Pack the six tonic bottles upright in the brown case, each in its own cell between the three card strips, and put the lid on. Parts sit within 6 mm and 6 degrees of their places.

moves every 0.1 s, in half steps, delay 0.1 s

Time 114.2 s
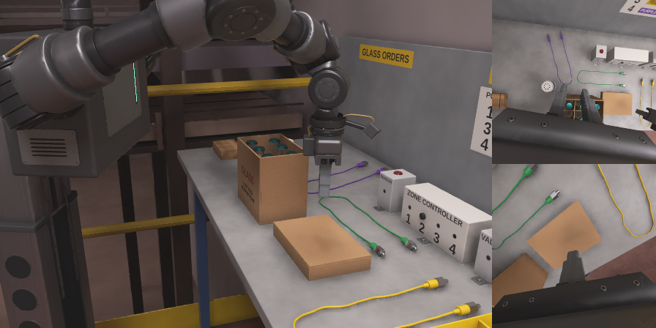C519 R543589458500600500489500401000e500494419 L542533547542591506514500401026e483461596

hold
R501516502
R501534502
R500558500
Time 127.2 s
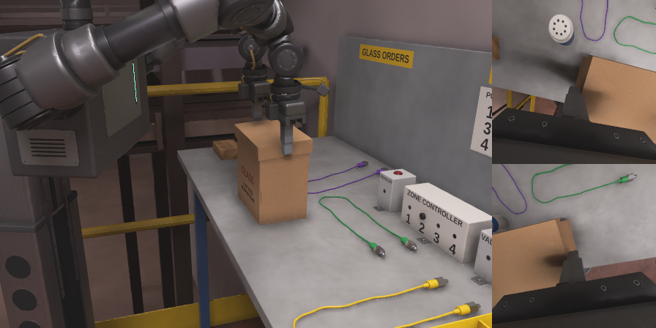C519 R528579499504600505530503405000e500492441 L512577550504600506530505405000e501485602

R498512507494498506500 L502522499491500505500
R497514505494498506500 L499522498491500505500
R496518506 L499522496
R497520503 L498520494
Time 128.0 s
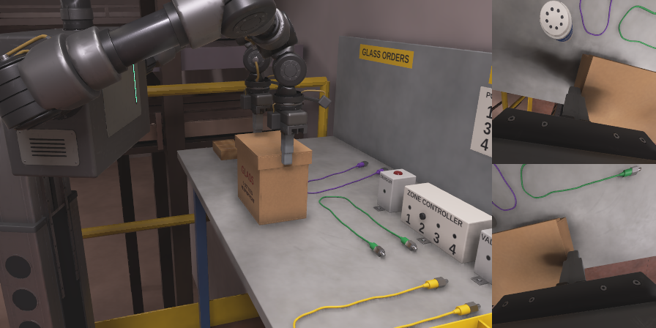C519 R528586499500600500530500405000e501495446 L512586550500600501530501405000e503493605

hold
hold
L503502495
hold
hold
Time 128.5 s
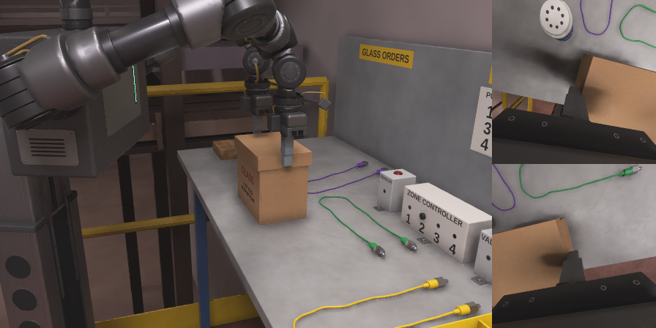C519 R528587498500600500530500405000e501496446 L512586550500600501530501405000e504493605

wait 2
R501498496 L499498504
R503492484 L495490516
R505472475 L491470524
R500450475500500500540 L486450521500500500540e464464526
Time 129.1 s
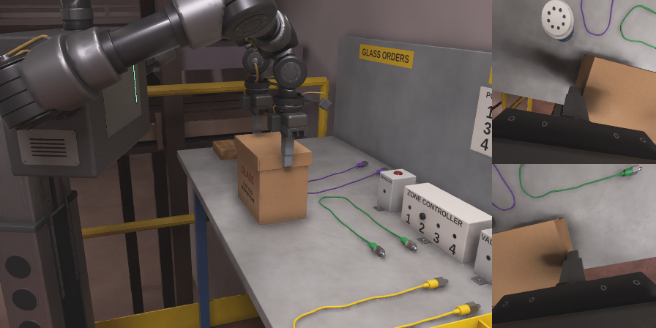C519 R528586497500600500530500405000e501496445 L512586551500600501530501405000e503493607

R495428472500500500540 L480430521500500500540
R491418465500500500540 L474420523500500500540
R490418463500500500540 L470418524500500500540e440448528
R488426464500500500535 L469426523501500502539e435442521
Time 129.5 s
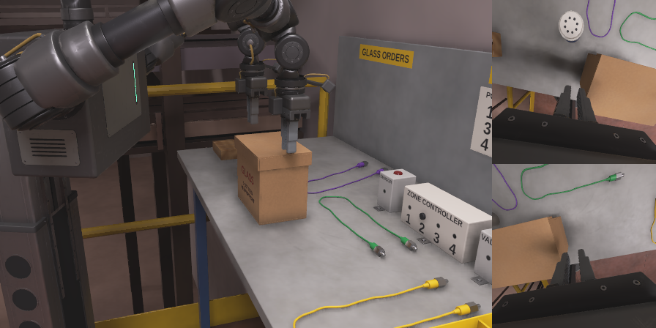C519 R528573491500600500530500405025e498487439 L508573556500600500530500405020e494485613

R490440470 L475442519e446452515
R491458478 L482458514
R496476487 L490474508
R500488494 L496488506
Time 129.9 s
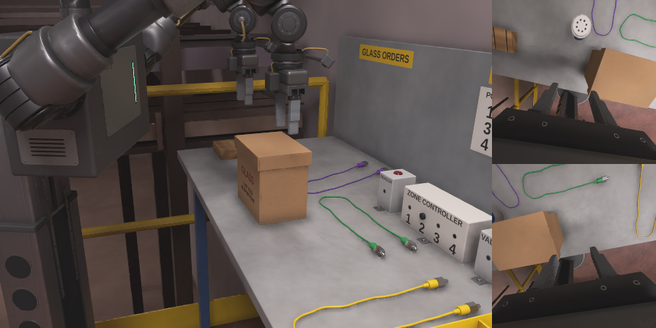C519 R525561485501600501530500405060e493479432 L503560560500600500530500405059e483476617

L499496503
hold
hold
hold
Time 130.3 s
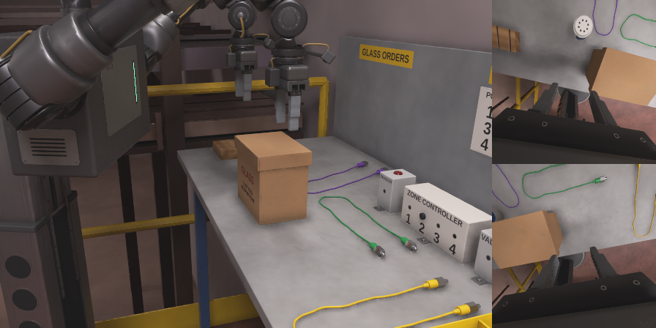C519 R526559485500600500530500405060e492478432 L502559561500600500530500405059e482476618

hold
R500500500
hold
hold
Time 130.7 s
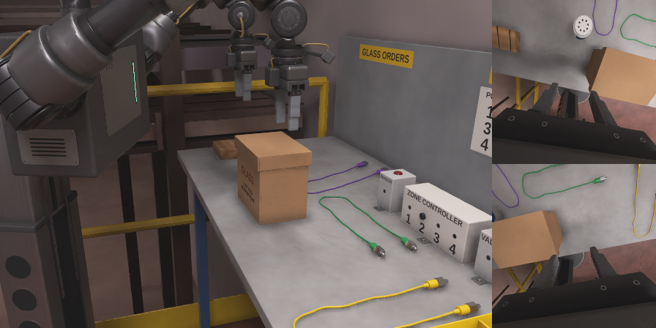C519 R525559485500600500530500405060e492478432 L502559561500600500530500405059e482476618

hold
hold
hold
hold
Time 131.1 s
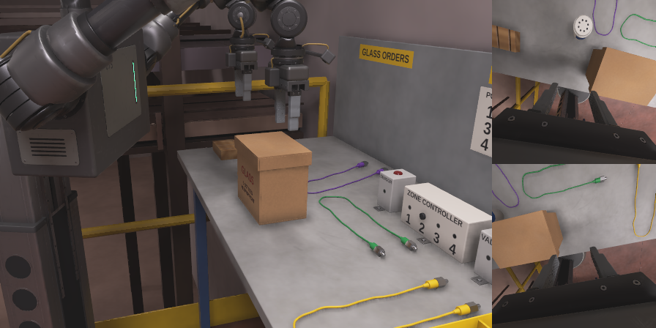C519 R525559484500600500530500405060e492478432 L502559561500600500530501405059e482476618

done
